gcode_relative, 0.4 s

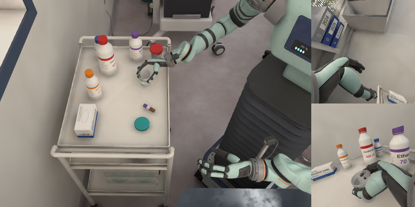R 338 -481 846, 86 16 -48, 19 -98 0, 36, tips 13 15 104, 18 62 105, 4 65 105. L 497 -40 1010, 17 -96 -24, -93 -7 -37, 61, tips 13 -2 105, 18 -76 106, 4 -76 105. Camera 820 82 1711, -40 -41 -82, -72 70 0

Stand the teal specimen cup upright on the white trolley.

T1 G91 G1 X-0.9 Y-0.3 Z-0.6 A0.4 B-0.7 C-0.3 S20.9
T1 M100 (thumb) -1.2 1.0 -1.0
T2 G91 G1 X-0.2 Y0.3 Z0.1
